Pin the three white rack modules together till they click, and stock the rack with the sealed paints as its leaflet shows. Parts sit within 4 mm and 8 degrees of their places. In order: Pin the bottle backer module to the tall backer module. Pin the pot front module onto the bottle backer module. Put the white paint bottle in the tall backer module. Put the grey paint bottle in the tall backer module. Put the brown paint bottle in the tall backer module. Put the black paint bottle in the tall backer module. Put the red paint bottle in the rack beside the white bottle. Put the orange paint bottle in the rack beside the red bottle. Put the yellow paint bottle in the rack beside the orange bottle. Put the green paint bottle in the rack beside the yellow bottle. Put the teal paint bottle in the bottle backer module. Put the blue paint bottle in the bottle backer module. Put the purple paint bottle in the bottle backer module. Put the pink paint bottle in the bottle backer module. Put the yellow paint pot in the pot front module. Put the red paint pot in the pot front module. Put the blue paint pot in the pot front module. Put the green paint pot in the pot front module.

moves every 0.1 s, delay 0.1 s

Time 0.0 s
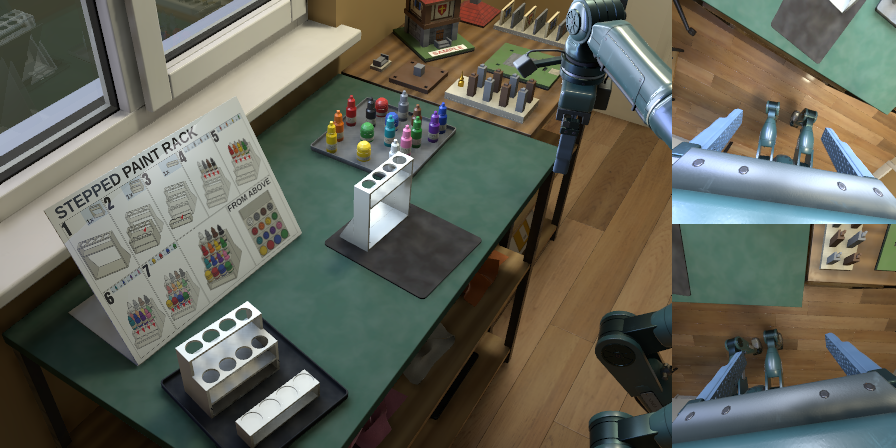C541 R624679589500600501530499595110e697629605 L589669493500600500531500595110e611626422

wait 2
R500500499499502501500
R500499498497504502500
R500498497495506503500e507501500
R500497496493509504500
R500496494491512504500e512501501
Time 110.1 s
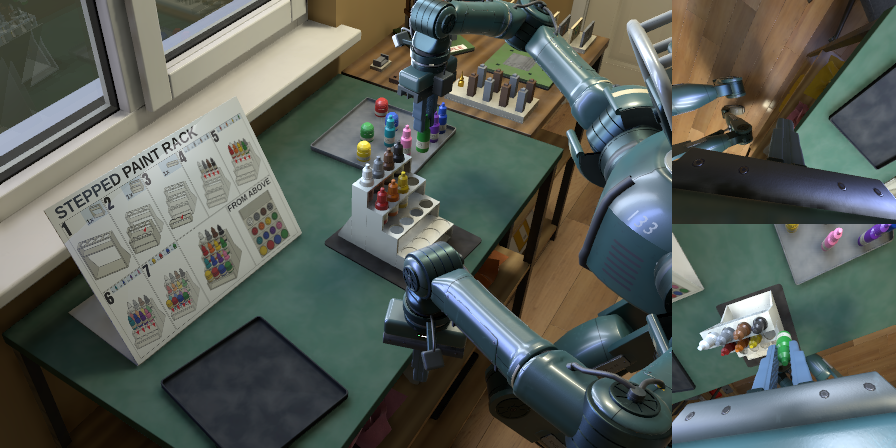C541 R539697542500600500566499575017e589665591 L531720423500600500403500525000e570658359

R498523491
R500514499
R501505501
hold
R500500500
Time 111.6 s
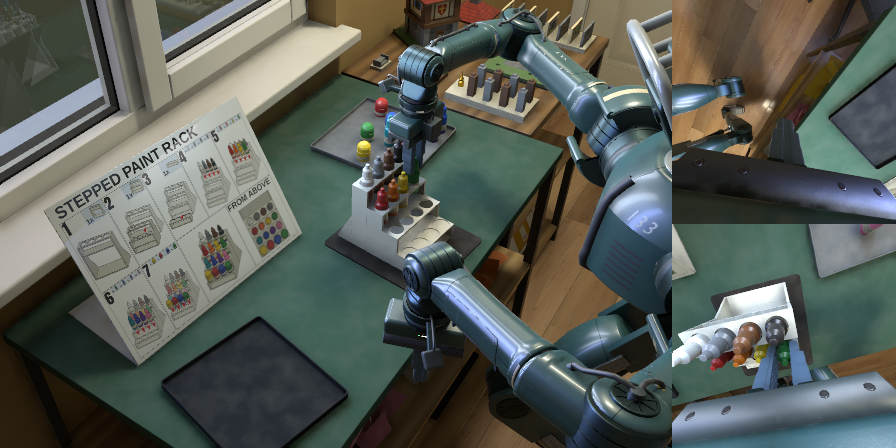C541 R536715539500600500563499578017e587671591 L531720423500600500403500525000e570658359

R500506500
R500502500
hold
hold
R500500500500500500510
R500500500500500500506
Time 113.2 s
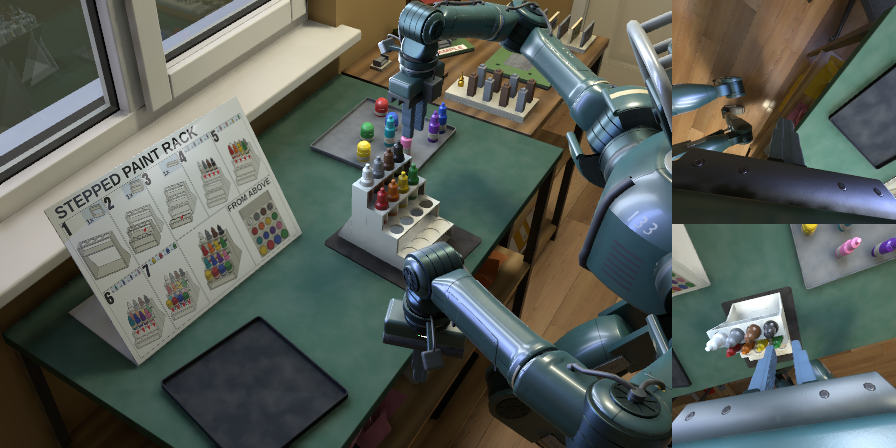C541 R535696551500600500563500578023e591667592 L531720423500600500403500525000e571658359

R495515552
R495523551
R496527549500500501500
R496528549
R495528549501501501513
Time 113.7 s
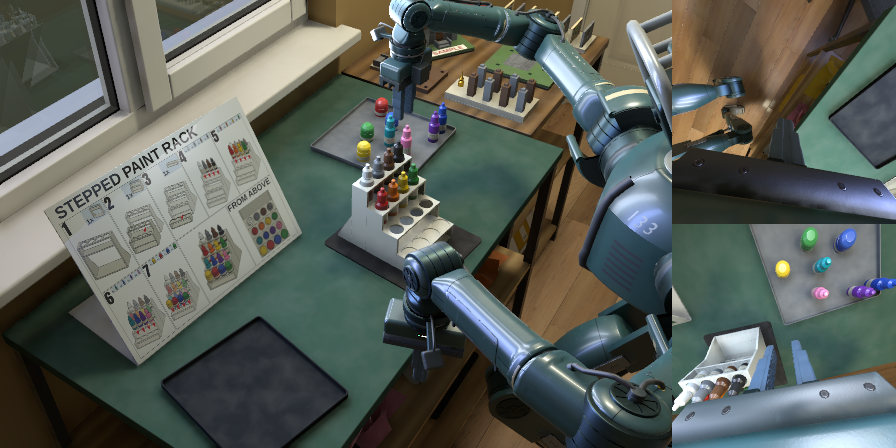C541 R533708578500600499563500578023e601674597 L531720423500600500403500525000e571658359

R495528549
R496527548e507504502
R496527547e504500500
R496523542e500502501
R497517530e497504500
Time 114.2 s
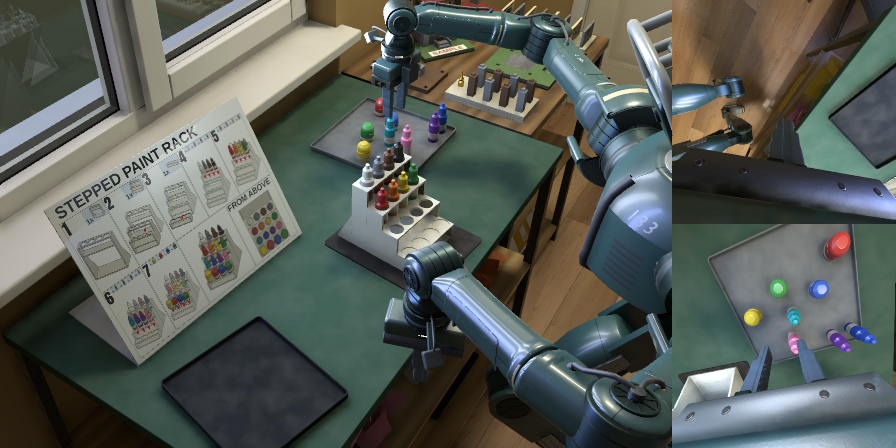C541 R531722604500600500564500577036e604677598 L531720423500600500403500525000e570658359

R498511518e499501499
hold
hold
hold
hold
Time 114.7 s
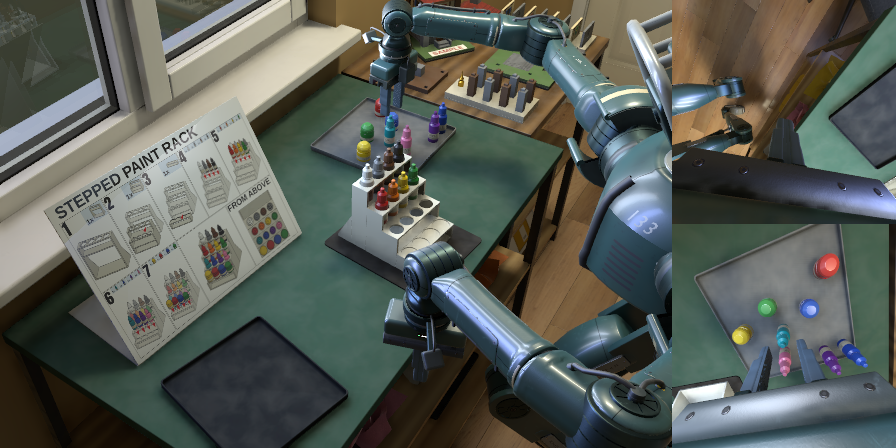C541 R530725608500600500564500577036e604677598 L531720423500600500403500525000e570658359

R499510499
R499520498
R500523499
R500520499500500500464
R500513500
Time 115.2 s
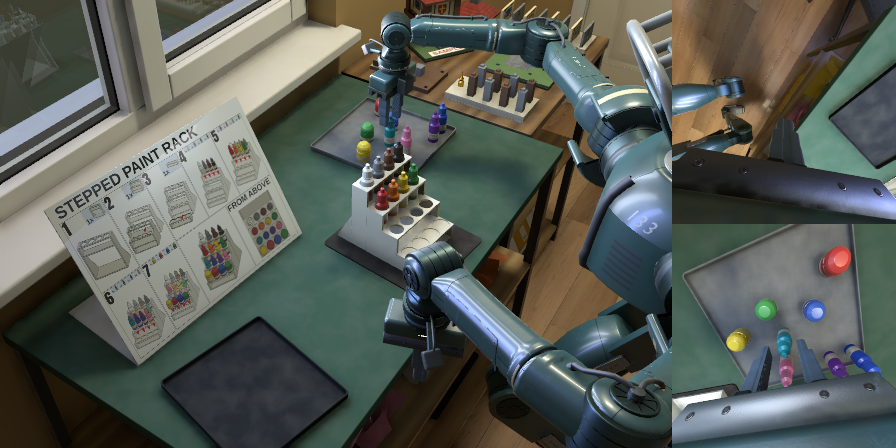C541 R530734608500600500564500577033e604679598 L531720423500600500403500525000e570658359

R500506500
hold
hold
hold
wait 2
R500489500
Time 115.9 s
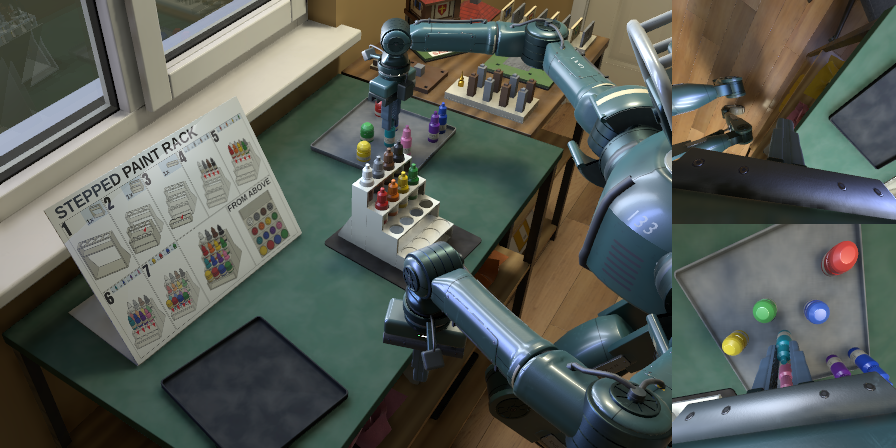C541 R530735608500600500563500577017e604679598 L531720423500600500403500525000e570658359

R500475498
R501462491
R502456482
R504457472
R508463464
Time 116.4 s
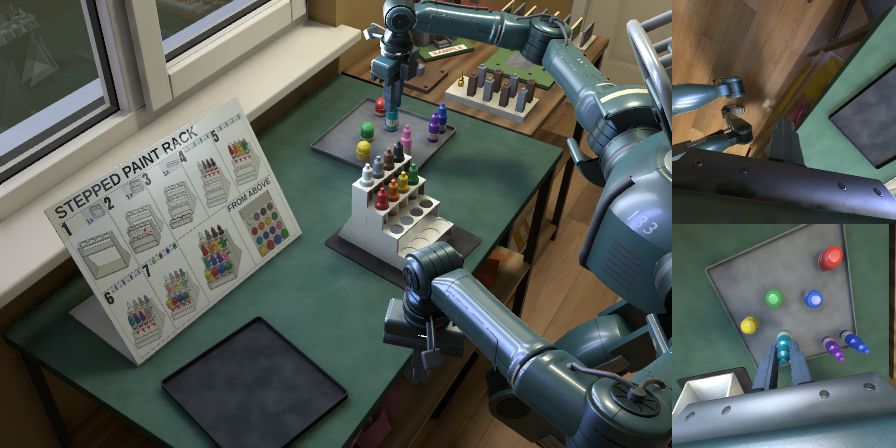C541 R531716600500600500564500577017e604676598 L531720423500600500403500525000e570658359

R512475457
R517485452
R520491450
R521491450
R521492449e500495499
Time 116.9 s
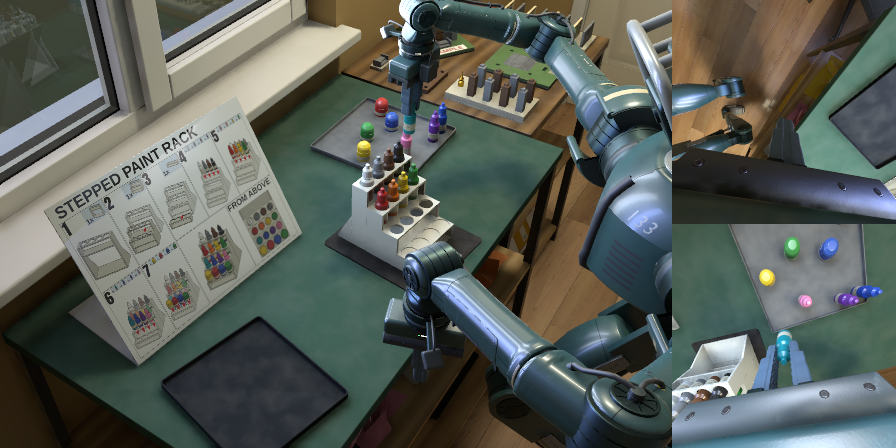C541 R540706575499600501564500577017e606676599 L531720423500600500403500525000e570658359

R520492449e495492498
R517492448499500499500
R514493447
R508493446
R501493445
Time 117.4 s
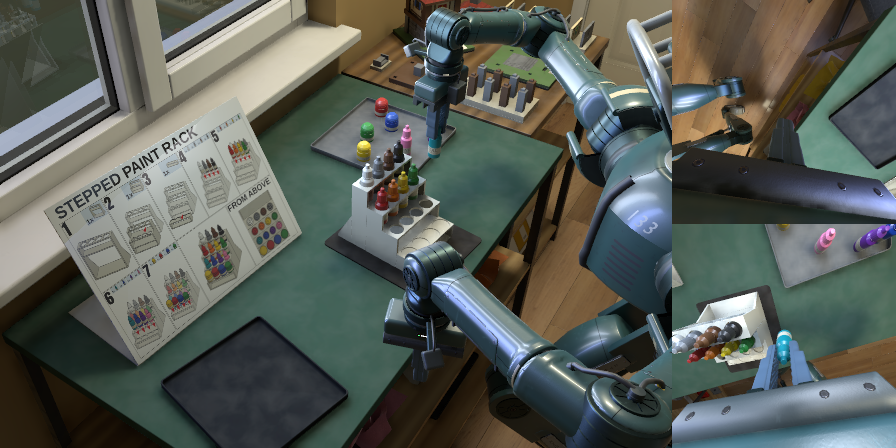C541 R548702547499600501564499577017e599671596 L531720423500600500403500525000e570658359

R491497446e461480481
R483502449e459481476
R475506452e458484472
R469511457
R467516464499500500500
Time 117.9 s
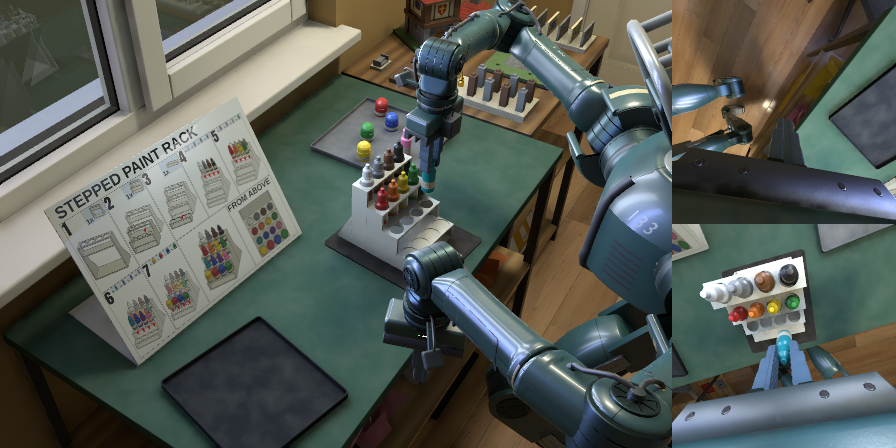C541 R538703521500600501564499577017e577662583 L531720423500600500403500525000e570658359

R471520473
R481522485
R491522494
R498514499499500500500
R500505500
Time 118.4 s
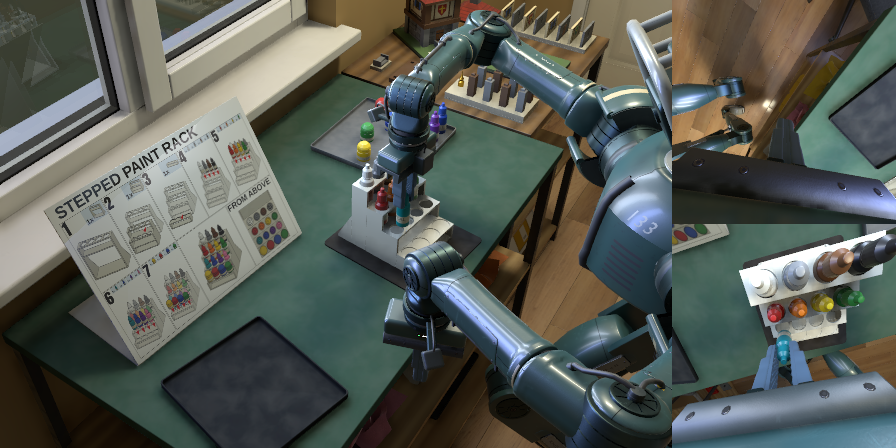C541 R529713513500600500564500577017e569664576 L531720423500600500403500525000e570658359

hold
hold
R495502503
R492504505
R494507503
R498510501
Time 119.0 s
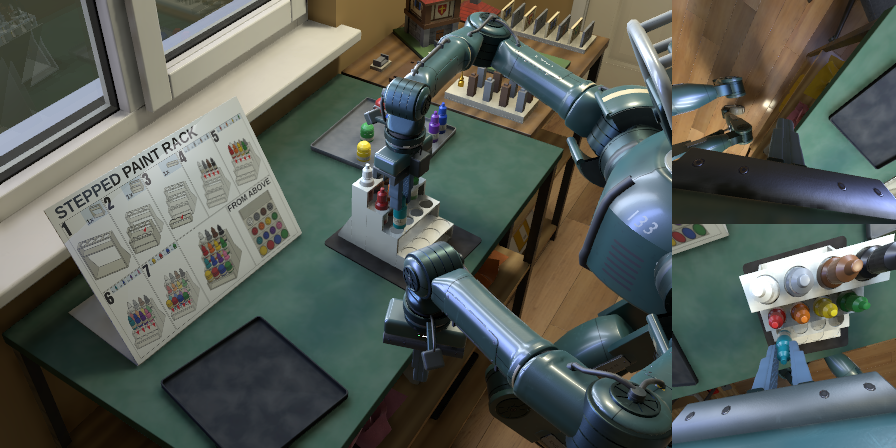C541 R527715514500600500564500577017e568666576 L531720423500600500403500525000e570658359

R500514500
R500518500
R500519500
R501518500
R500512500
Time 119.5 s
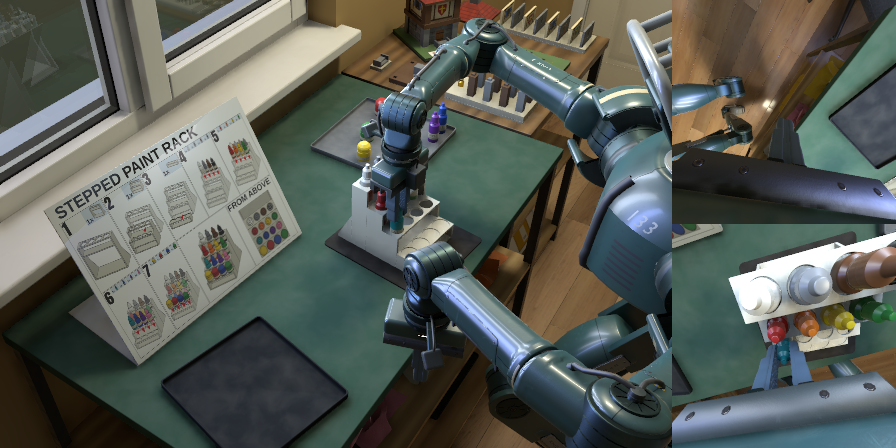C541 R527723514500600500563500577017e568669577 L531720423500600500403500525000e570658359

R500506500
R500502500
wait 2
R500500500500500500510
R500500500500500500506
hold
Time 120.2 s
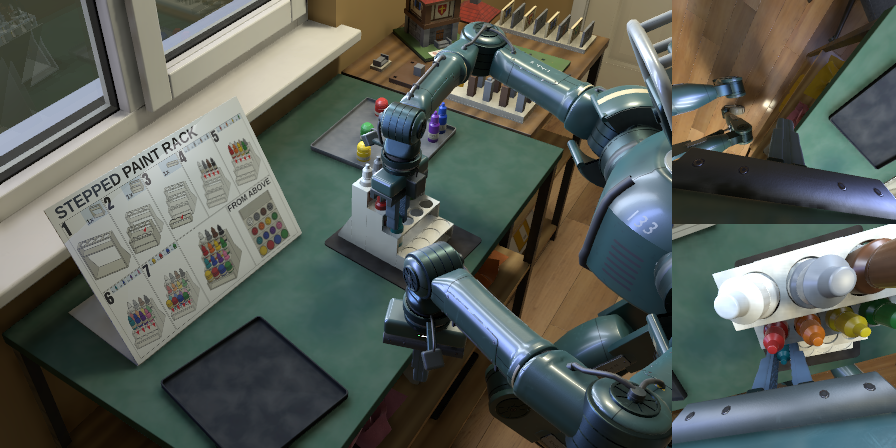C541 R527726514500600500563500577017e568670577 L531720423500600500403500525000e570658359

hold
hold
hold
hold
hold
R500498500e501495500
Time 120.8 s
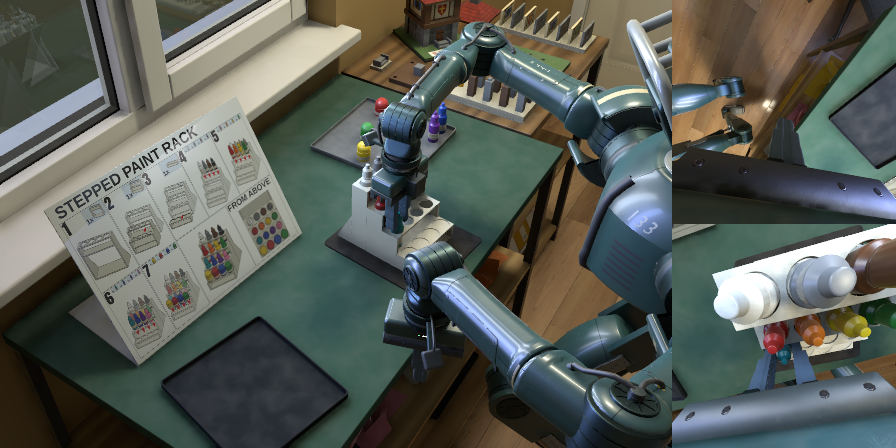C541 R527726514500600500563500577023e568670577 L531720423500600500403500525000e570658359

R500488500
R501475501
R507465507
R514460516
R522464527
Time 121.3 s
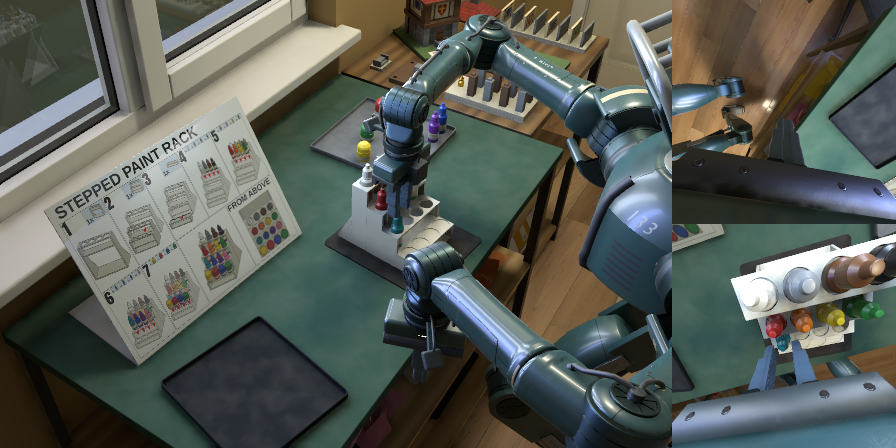C541 R529714516500600500564500577023e572665579 L531720423500600500403500525000e570658359

R527474535
R528486542
R527495546
R525502550
R521505552501501500500
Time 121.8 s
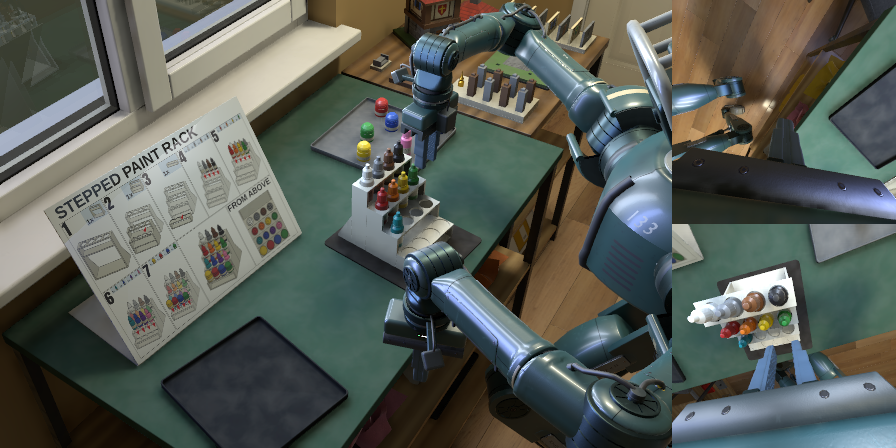C541 R543704538500600500564500577023e593670594 L531720423500600500403500525000e570658359

R516509552501506500500
R514512552500510500500
R512514553500512500500
R510514552501513500513
R508514553501514499500
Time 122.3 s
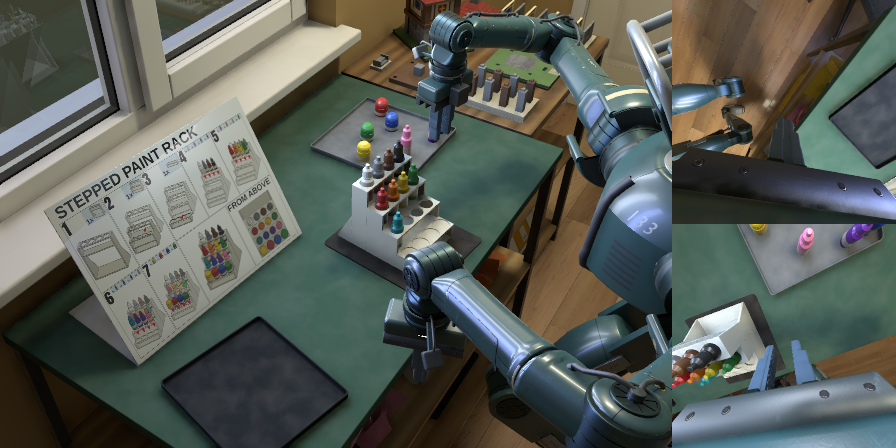C541 R551710566499600499574501567023e616679600 L531720423500600500403500525000e571658359

R507514553500514499500
R507514553500514500500
R507514553501514500500e520510499 Le500499500
R508514553501514500500e515510499
R508514552501513501500
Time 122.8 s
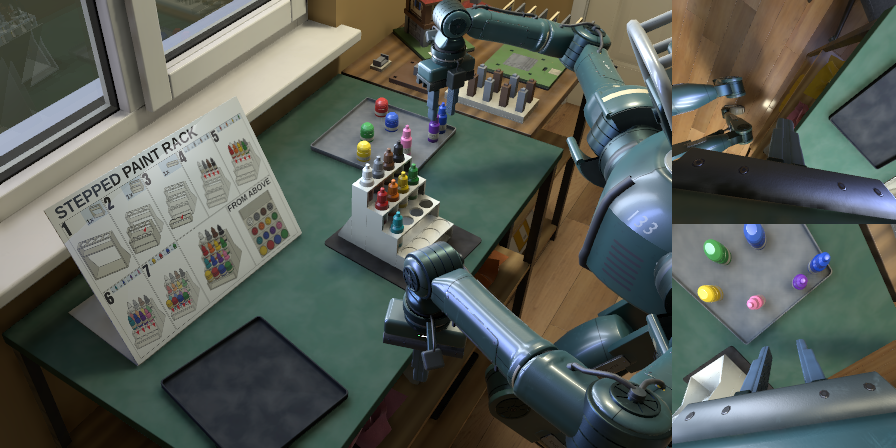C541 R556718595500600499589500545036e628684600 L531720423500600500403500525000e571658359

R509514552501513500500
R509512548500513500500
R509511539500511500500
R507507526501507500500
R503503513
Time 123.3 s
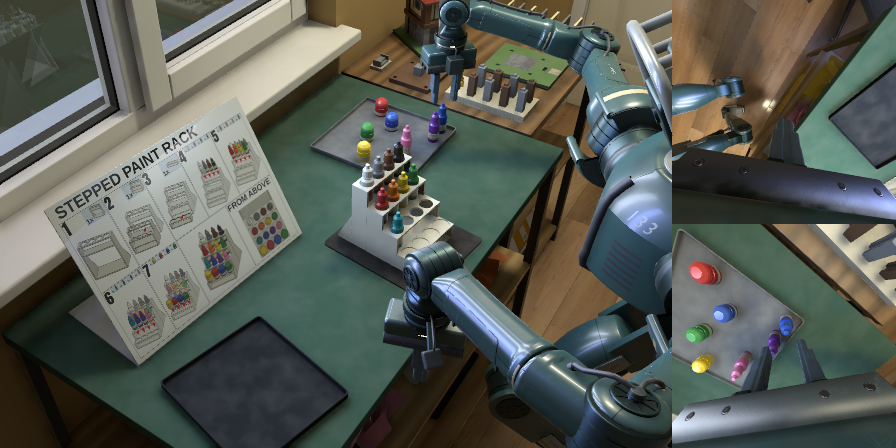C541 R561725619501600499597500524036e631685600 L531720423500600500403500525000e571658359

hold
hold
hold
R499510499
R498520499
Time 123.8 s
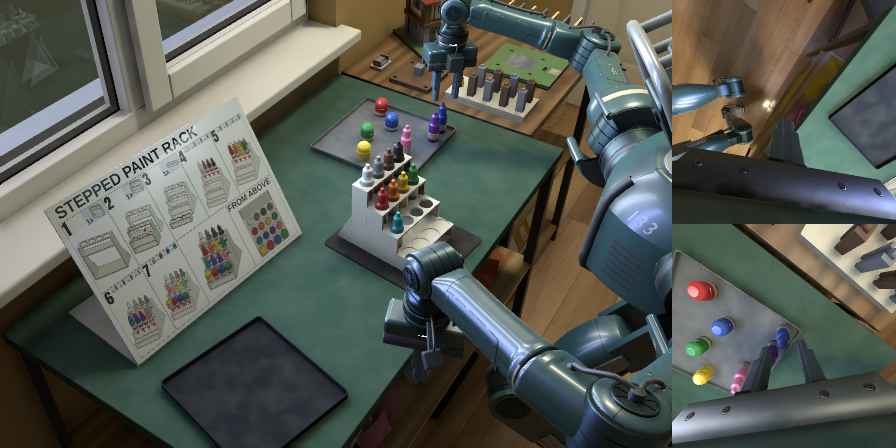C541 R561725621500600500597500523036e632685600 L531720423500600500403500525000e571658359

R498523499
R499520499500501501464e503504499
R500513500
R500506500
hold
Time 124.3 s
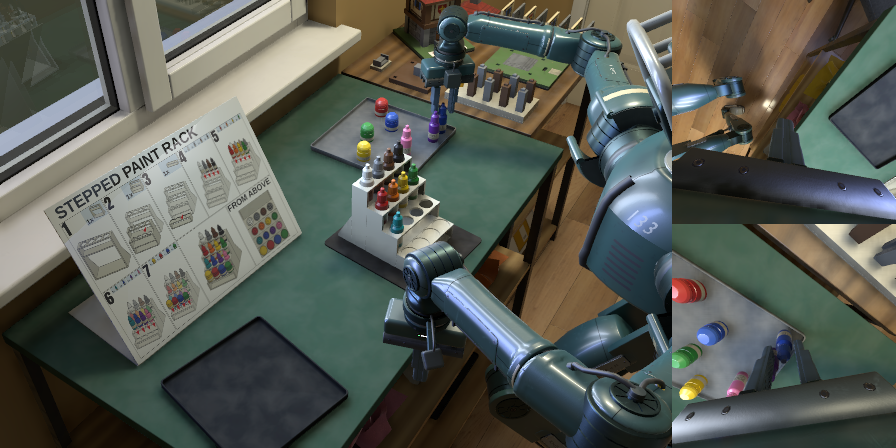C541 R561735621500600500597500522019e633686600 L531720423500600500403500525000e570658359

hold
hold
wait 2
R500489500
R501477499
R501463495
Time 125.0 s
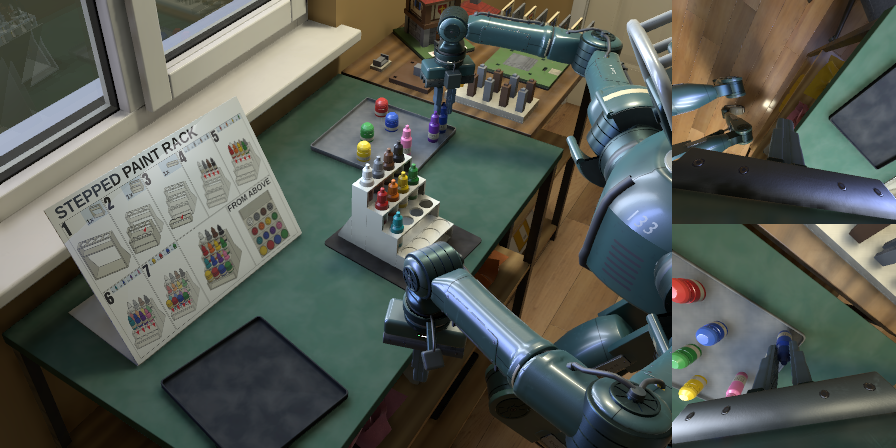C541 R561732621500600500598500522016e632686600 L531720423500600500403500525000e570658359

R502456489
R505457478500499499500
R507465468
R508476458
R507486451
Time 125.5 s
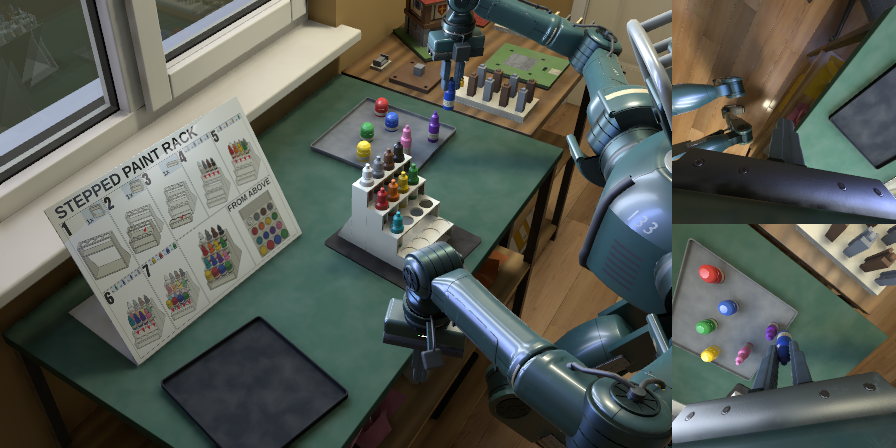C541 R563711610500600501597500523016e632685600 L531720423500600500403500525000e570658359

R505492448
R503494448
R500494447499497500500
R497494447499494499500
R493494447499490499500
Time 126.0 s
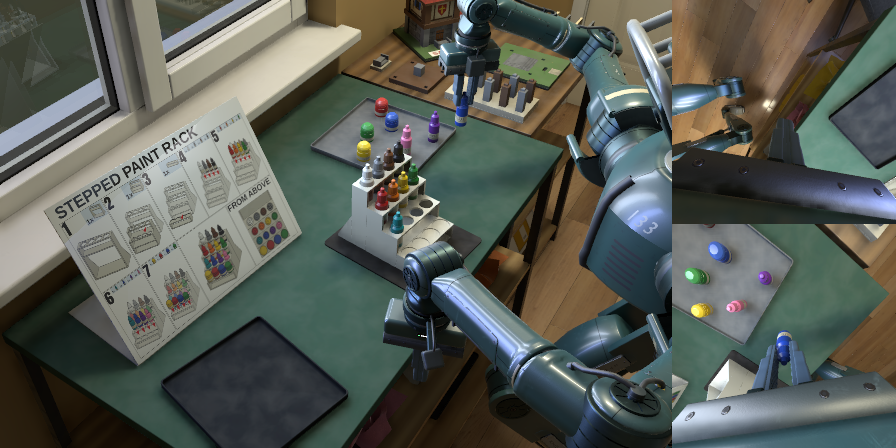C541 R565707582500600501597500526016e629683600 L531720423500600500403500525000e570658359

R490495448499487500500
R486495448499485500500
R483494449499485500500
R480494450499485500500
R478494452499486500500e452480488
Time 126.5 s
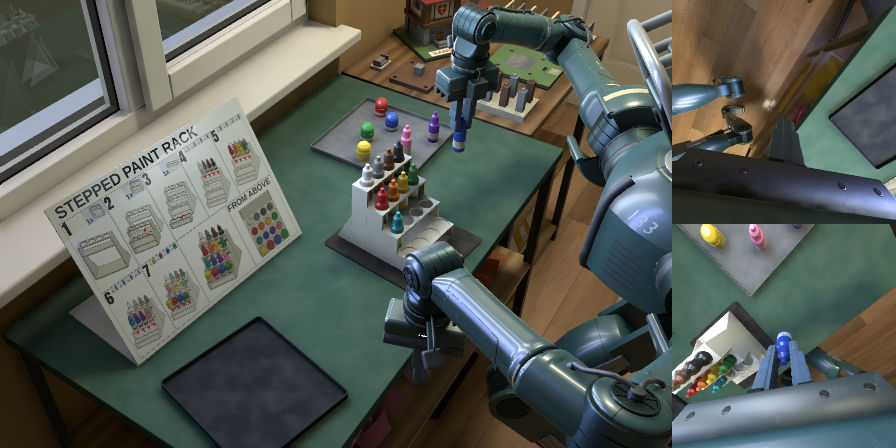C541 R558703554500600501587500549016e607676599 L531720423500600500403500525000e570658359

R476494454499486499500e453479485
R472494455499486500500e452480480
R470500457499487500500e454485477
R470507460500487501500e458490475
R472517466500489501500
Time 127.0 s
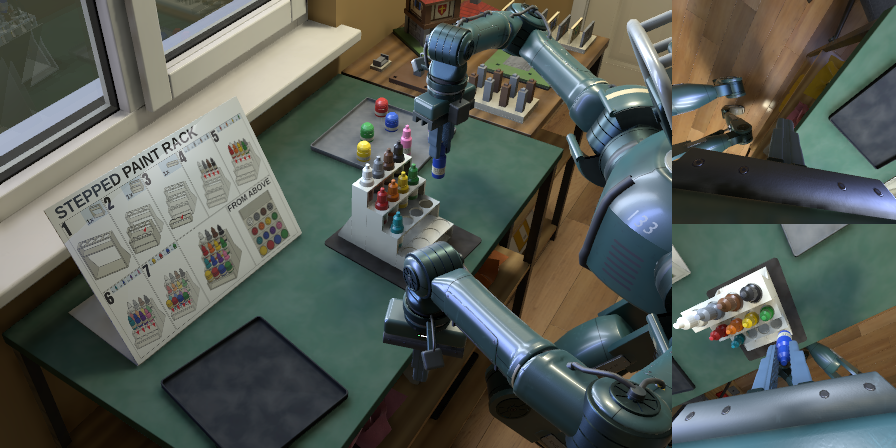C541 R543701530501600500572499570016e582666587 L531720423500600500403500525000e570658359

R476525474500491501500
R485526485499495500500
R494522495
R499513500
R500505501500500501500
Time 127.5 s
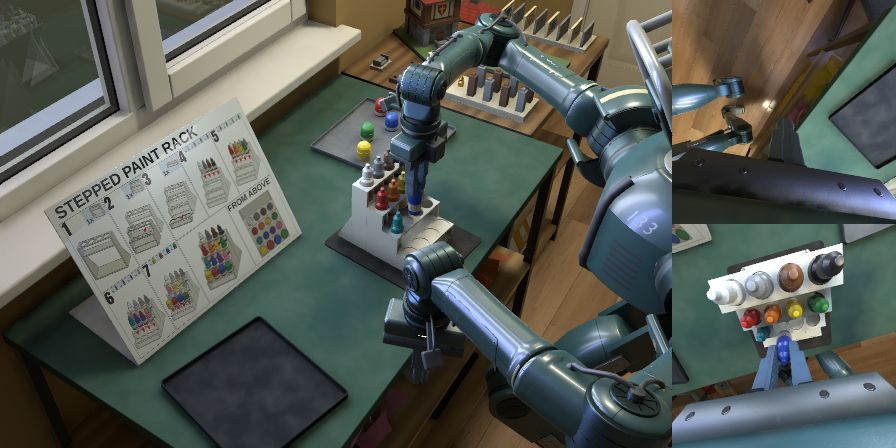C541 R535713520501600500564500577016e574669583 L531720423500600500403500525000e571658359

hold
hold
R494501501
R490503501500499500500
R492507501
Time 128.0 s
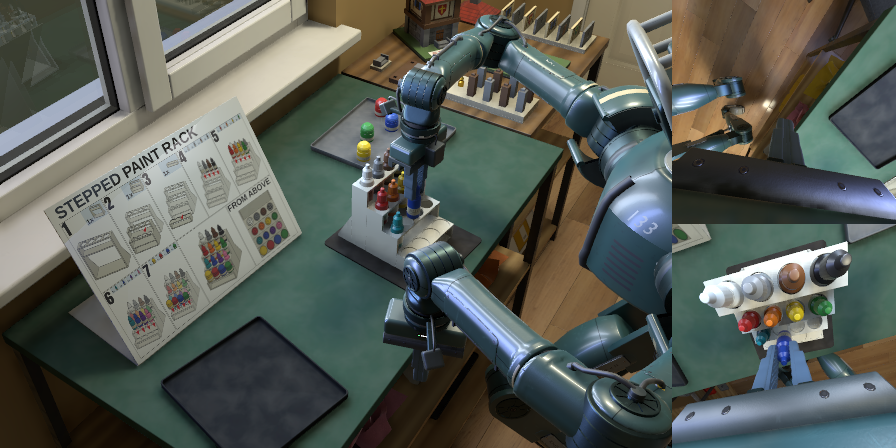C541 R533714520500600500564500577016e574670582 L531720423500600500403500525000e571658359

R497511500
R500514500
R500517500
R500519500
R501518500
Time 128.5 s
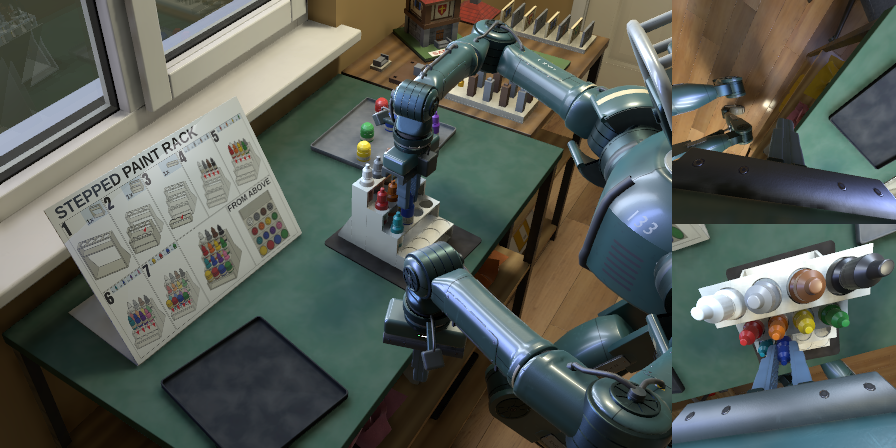C541 R532721520500600500563500578016e573673583 L531720423500600500403500525000e571658359

R500512500
R500506500
hold
hold
hold
